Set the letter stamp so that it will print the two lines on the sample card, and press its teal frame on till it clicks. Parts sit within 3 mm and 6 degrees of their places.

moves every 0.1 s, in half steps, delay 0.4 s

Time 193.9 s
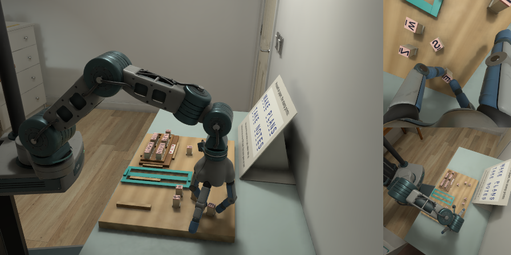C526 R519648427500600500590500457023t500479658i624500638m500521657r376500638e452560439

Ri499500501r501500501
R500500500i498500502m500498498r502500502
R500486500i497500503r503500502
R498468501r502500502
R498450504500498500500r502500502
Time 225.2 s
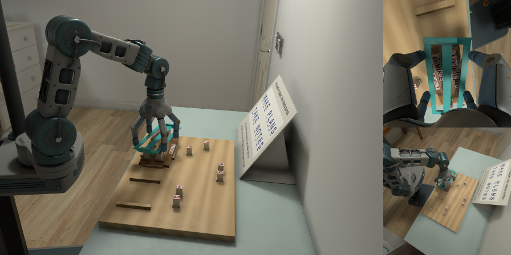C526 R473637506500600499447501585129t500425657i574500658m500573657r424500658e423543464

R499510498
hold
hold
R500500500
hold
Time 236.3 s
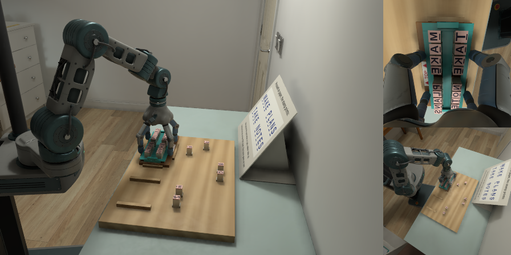C526 R474649515500600500436500577129t500426658i576500658m500574658r424500658e429546472

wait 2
Rt500499500m500502500
Rt500495500i504500500m500506500r496500500
R500490500
R500478500
R500460500
R500442500
R500424500
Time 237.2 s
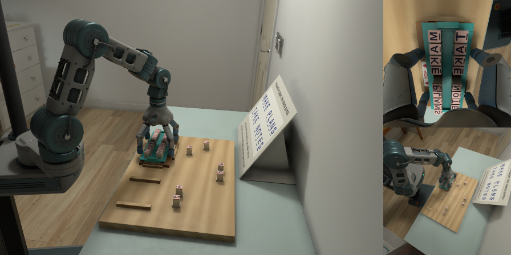C526 R474648515500600500436500577145t500417658i582500658m500582658r418500658e429545472

R500414500
R500412500
R500416500
R500430500
R500446500
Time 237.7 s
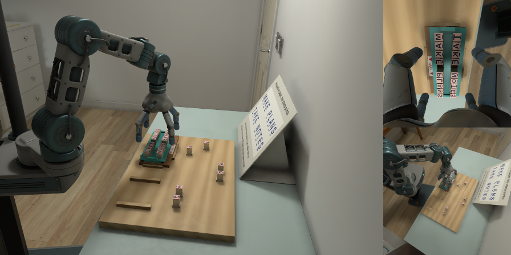C526 R474632515501600500436500577148t500416658i583500658m500583657r417500658e424542468

R500466500
R500482500
R500492500
hold
hold
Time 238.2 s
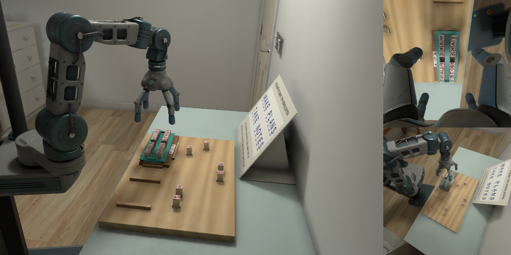C526 R474615515501600500436500577148t500416658i583500658m500583657r417500658e422541465

hold
hold
hold
hold
hold
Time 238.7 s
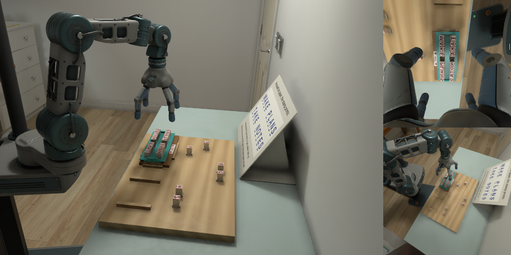C526 R473614515500600500436500577148t500416658i583500658m500583657r417500658e422541465

hold
hold
hold
hold
hold
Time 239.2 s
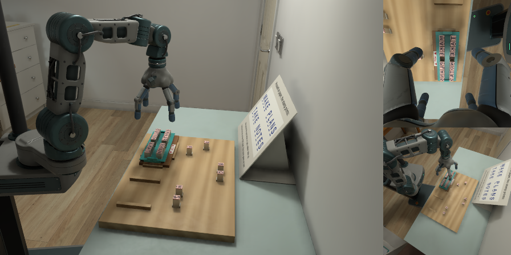C526 R473614515500600500436500577148t500416658i583500658m500583657r417500658e422541465

done
